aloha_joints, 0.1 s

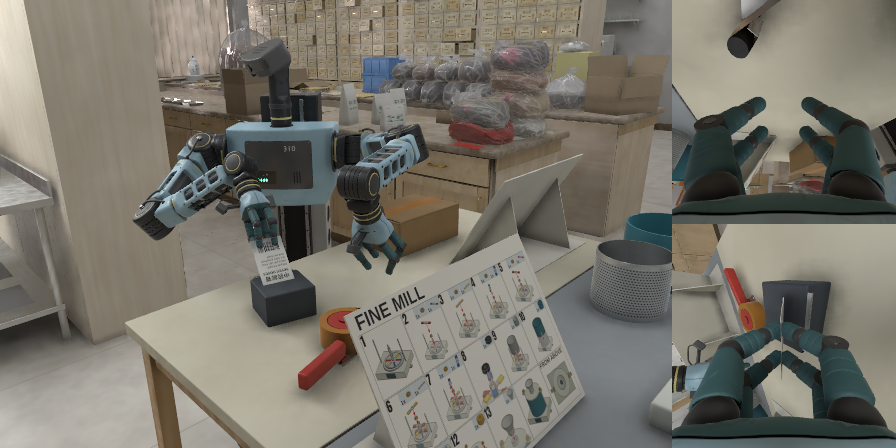R joints 55 21 -58 125 -145 92 45, 457 40 946, 59 39 -71, -59 -39 -71, 0, tips 19 -7 129, 19 3 128, -19 2 129, -19 -8 130. L joints 107 34 -113 60 -73 110 -94, 515 316 932, -38 18 -91, -44 -90 0, 36, tips 19 26 131, 19 -27 131, -19 -26 131, -19 26 131. Torso joints 602. Base. Camera 1606 367 1396, -94 -13 -33, -13 99 -3
[1.862, 0.594, -1.973, 1.054, -1.271, 1.922, -1.636, 0.32, 0.019, 0.026, 0.131, 0.019, -0.027, 0.131, -0.019, -0.026, 0.131, -0.019, 0.026, 0.131, 0.962, 0.361, -1.008, 2.186, -2.536, 1.605, 0.780, 0.00, 0.019, -0.007, 0.129, 0.019, 0.003, 0.128, -0.019, 0.002, 0.129, -0.019, -0.008, 0.130, 0.602, 0.000, 0.000, 0.000]

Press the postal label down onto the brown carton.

[1.863, 0.594, -1.973, 1.056, -1.271, 1.922, -1.634, 0.32, 0.019, 0.026, 0.131, 0.019, -0.027, 0.131, -0.019, -0.027, 0.131, -0.019, 0.026, 0.131, 0.979, 0.467, -0.879, 2.235, -2.398, 1.625, 0.712, 0.00, 0.019, 0.019, 0.112, 0.019, -0.028, 0.104, -0.019, -0.030, 0.103, -0.019, 0.030, 0.100, 0.602, 0.000, 0.000, 0.000]
